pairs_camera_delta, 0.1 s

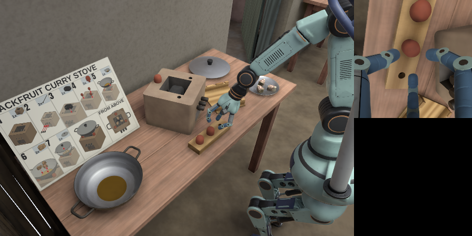R 172 15 1166, -40 69 60, -52 -71 48, 47, tips 0 -31 146, 27 16 147, -27 16 146. Base. Camera 899, 0 -74 -68

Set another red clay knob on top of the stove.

position x=-6 y=+12 z=+9 rotation rx=+0.0 ry=+0.1 rz=+0.0 grip=+1 thumb thumb_x=+0 thumb_y=+0 thumb_z=+0 index index_x=+0 index_y=+0 index_z=+0 middle middle_x=+0 middle_y=-1 middle_z=+0 | base forward=+0 left=+0 turn_left=+0.0
